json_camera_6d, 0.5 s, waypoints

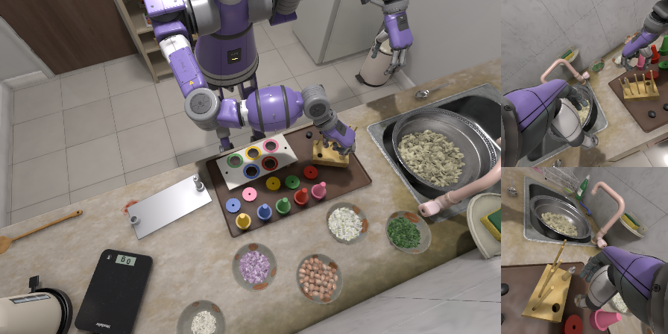R 272 -64 829, 2 43 90, 94 31 -17, 34, tips 15 22 124, 24 72 125, 6 71 125, -10 40 66. L 414 -329 806, 2 43 90, -40 -82 40, 60, tips 15 -9 124, 24 -85 126, 6 -85 125, -10 -40 66. Base. Camera 855, -2 -44 -90
{"right": {"position": [0.272, -0.064, 0.829], "rotation": [0.354, -0.846, 0.399, 0.935, 0.313, -0.166], "gripper": 0.034, "thumb": [0.015, 0.022, 0.124], "index": [0.024, 0.072, 0.125], "middle": [0.006, 0.071, 0.125], "ring": [-0.010, 0.040, 0.066]}, "left": {"position": [0.414, -0.329, 0.806], "rotation": [-0.915, 0.370, -0.160, -0.403, -0.821, 0.404], "gripper": 0.060, "thumb": [0.015, -0.009, 0.124], "index": [0.024, -0.085, 0.126], "middle": [0.006, -0.085, 0.125], "ring": [-0.010, -0.040, 0.066]}, "base": [0.000, 0.000, 0.000]}

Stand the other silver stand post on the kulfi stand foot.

{"right": {"position": [0.326, -0.074, 0.832], "rotation": [0.285, -0.864, 0.415, 0.958, 0.247, -0.144], "gripper": 0.034, "thumb": [0.015, 0.022, 0.124], "index": [0.024, 0.072, 0.125], "middle": [0.007, 0.072, 0.125], "ring": [-0.010, 0.040, 0.066]}, "left": {"position": [0.414, -0.329, 0.806], "rotation": [-0.915, 0.370, -0.162, -0.403, -0.821, 0.405], "gripper": 0.060, "thumb": [0.015, -0.009, 0.124], "index": [0.024, -0.084, 0.126], "middle": [0.007, -0.085, 0.126], "ring": [-0.010, -0.040, 0.066]}, "base": [0.000, 0.000, 0.000]}
